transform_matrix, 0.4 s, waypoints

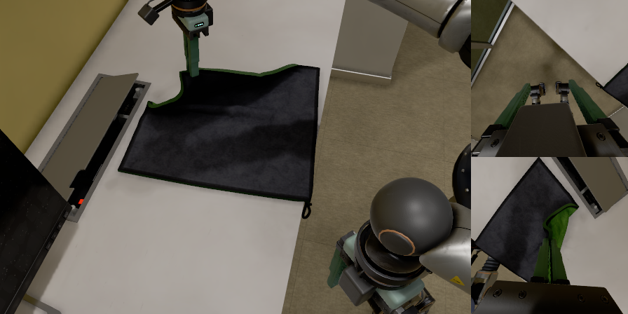R 421 -596 152, 5 3 -100, -3 -100 -3, 3. L 473 -31 213, 0 0 -100, 0 -100 0, 80. Camera 708 74 798, -30 -53 -79, -86 50 0
right matrix: 0.998 -0.032 0.049 0.421 -0.033 -0.999 0.027 -0.596 0.048 -0.029 -0.998 0.152; gripper: 0.003
left matrix: 1.000 0.001 -0.001 0.473 0.001 -1.000 0.000 -0.031 -0.001 0.000 -1.000 0.213; gripper: 0.080

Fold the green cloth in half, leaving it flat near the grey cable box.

right matrix: 0.943 -0.237 0.234 0.403 -0.251 -0.968 0.031 -0.666 0.219 -0.087 -0.972 0.175; gripper: 0.006
